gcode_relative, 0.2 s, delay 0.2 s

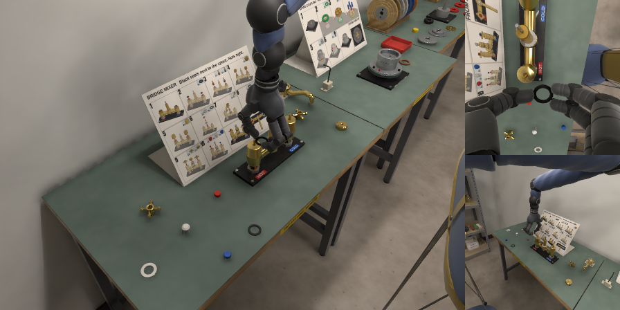R 605 -211 170, 1 1 -100, -96 28 0, 27, tips 0 -26 158, 15 23 160, -15 24 160. Camera 313 507 844, 34 -64 -69, -88 -47 0

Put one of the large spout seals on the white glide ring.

G91 G1 X3.3 Y-39.8 Z5.0 A0.0 B0.0 C0.0 S12.1
